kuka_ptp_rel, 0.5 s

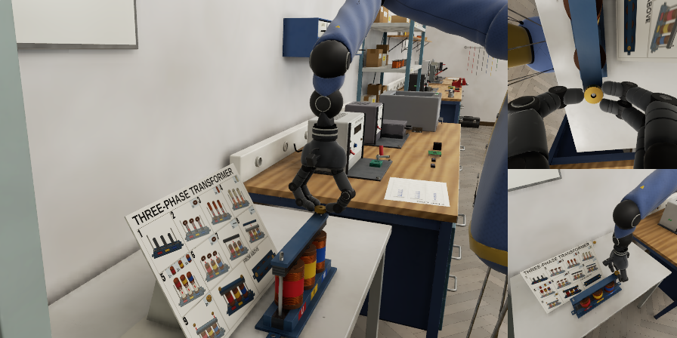R joints 112 23 -120 132 -61 2 -166, 529 -50 167, -1 0 -100, 100 1 -1, 24, tips 0 -24 159, 15 23 160, -15 22 160. Torso joints 794. Base. Camera 64 910 551, 55 -79 -26, -82 -57 1

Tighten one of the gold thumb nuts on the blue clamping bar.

PTP_REL {A1 -0.36, A2 0.08, A3 0.58, A4 -0.25, A5 -0.51, A6 0.20, A7 22.96}
GRIP(4.2)
SET_thumb({thumb_x 0.0, thumb_y 9.8, thumb_z -6.4})
SET_index({index_x 0.0, index_y -9.2, index_z -4.7})
SET_middle({middle_x 0.0, middle_y -9.0, middle_z -5.1})
